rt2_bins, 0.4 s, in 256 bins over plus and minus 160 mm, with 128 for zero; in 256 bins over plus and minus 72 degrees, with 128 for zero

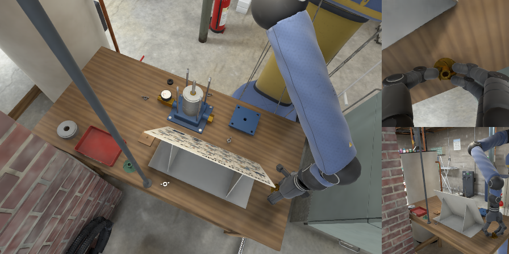R 792 176 11, 0 0 -100, -94 35 0, 26, tips 0 -25 158, 15 23 160, -15 23 160. Base. Camera 1124 -87 900, -38 -18 -91, -54 84 6

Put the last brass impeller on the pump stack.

0 128 128 128 128 128 128 229 128 129 129 128 124 129 128 124 127 128 128 128
